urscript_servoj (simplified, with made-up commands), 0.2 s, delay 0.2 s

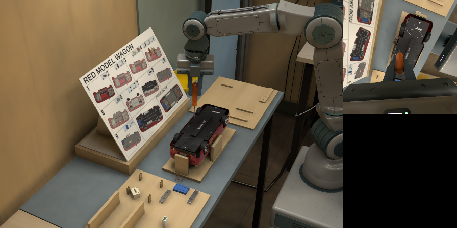R joints -41 9 -31 95 5 76 76, 489 108 222, 1 0 -100, -92 -40 -1, 17. Torso joints 368. Camera -48 1219 983, 40 -72 -57, -88 -48 -2
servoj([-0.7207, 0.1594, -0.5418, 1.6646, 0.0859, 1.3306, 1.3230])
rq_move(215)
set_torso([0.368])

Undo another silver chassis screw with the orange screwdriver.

servoj([-0.8032, 0.2081, -0.6047, 1.6165, 0.1217, 1.3500, 2.2466])
rq_move(254)
